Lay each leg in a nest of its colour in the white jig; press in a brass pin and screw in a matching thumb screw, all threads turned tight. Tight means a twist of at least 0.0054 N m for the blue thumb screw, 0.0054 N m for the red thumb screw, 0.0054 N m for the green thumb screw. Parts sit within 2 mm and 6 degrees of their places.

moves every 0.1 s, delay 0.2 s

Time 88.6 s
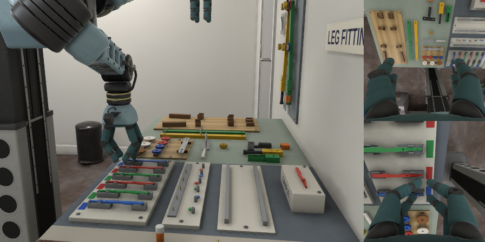C513 R459572460500600501401500513008t519488631i519512631m481512631r481472636e449491388 L513484520500600500488500401112t519566631i519434631m481434631r481566631e482443589

R515490493
R531492486
R544496481
R553499476
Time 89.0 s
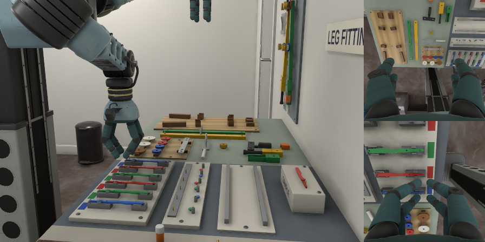C513 R462569458500600500401500513008t519488631i519512631m481512631r481486632e449488387 L512484520500600500488500401112t519566631i519434631m481434631r481566631e482443589

R556501474
R557504474
R556506475
R550510477
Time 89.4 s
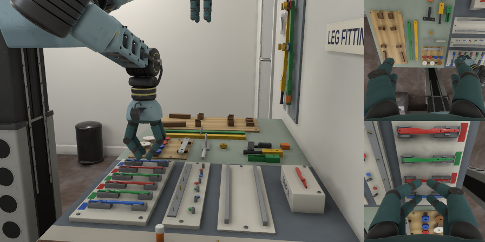C513 R480569451499600500401499513008t519488631i519512631m481512631r481487632e450485387 L513484520500600500488500401112t519566631i519434631m481434631r481566631e482443589

R542512481
R527516487
R514516494
R504512498
